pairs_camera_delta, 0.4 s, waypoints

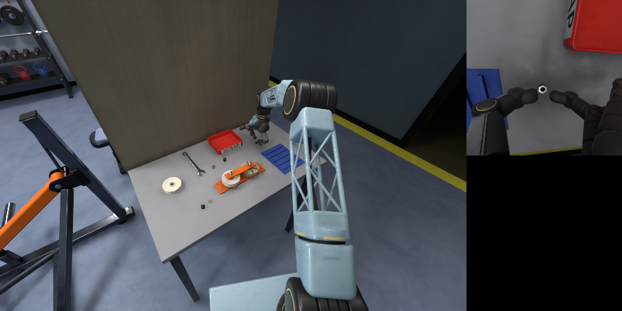R 142 -93 1208, -7 65 75, -56 -65 51, 19, tips 0 -23 158, 30 124 158, 0 19 160, -30 122 159. Camera 789, 0 -73 -69

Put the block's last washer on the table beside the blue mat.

position x=-17 y=+13 z=-86 rotation rx=-1.8 ry=+0.7 rz=-0.8 grip=-3 thumb thumb_x=+0 thumb_y=+1 thumb_z=-1 index index_x=+0 index_y=-1 index_z=+0 middle middle_x=+0 middle_y=-3 middle_z=-1 ring ring_x=+0 ring_y=+1 ring_z=-2
